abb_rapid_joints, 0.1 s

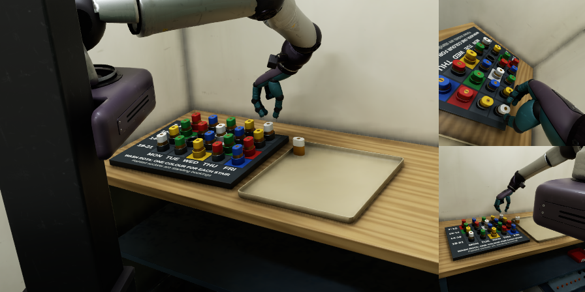R joints 55 91 55 49 -24 58 -93, 612 -241 98, 0 0 -100, 48 88 0, 24, tips 14 27 124, 23 65 125, 6 67 125, -10 41 57, -22 41 52. Torso joints 914. Camera -842 -457 629, 90 22 -39, 20 -98 -9
MoveAbsJ [54.9,90.8,54.7,49.4,-23.9,58.4,-93.2], vmax, fine, tool0;
g_MoveTo 23.7;
Set_thumb [14.3,27.3,123.7];
Set_index [23.1,65.4,124.7];
Set_middle [5.9,66.7,124.6];
Set_ring [-9.7,41.2,57.4];
Set_little [-22.2,41.1,52.2];
Set_torso [913.5];

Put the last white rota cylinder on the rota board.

MoveAbsJ [59.5,87.3,53.4,58.6,-23.7,47.8,-82.8], vmax, fine, tool0;
g_MoveTo 26.2;
Set_thumb [14.4,26.0,123.7];
Set_index [23.1,67.3,125.7];
Set_middle [5.9,67.7,125.6];
Set_ring [-9.8,40.3,62.0];
Set_little [-21.3,40.2,55.3];
Set_torso [911.5];
